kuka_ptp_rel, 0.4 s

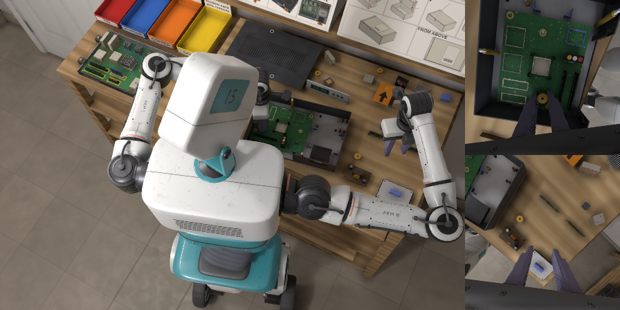R joints 135 99 -120 117 -89 107 4, 312 -472 150, 0 0 -100, 27 -96 0, 40. L joints 97 2 -107 87 -82 74 1, 414 -48 42, -1 0 -100, -99 -15 1, 21. Torso joints 378. Base. Camera -377 -226 1448, 42 17 -89, 17 -98 -10

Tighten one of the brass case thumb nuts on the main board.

L: PTP_REL {A1 -1.64, A2 0.48, A3 1.95, A4 0.33, A5 -2.20, A6 1.74, A7 -45.78}
L: GRIP(16.0)
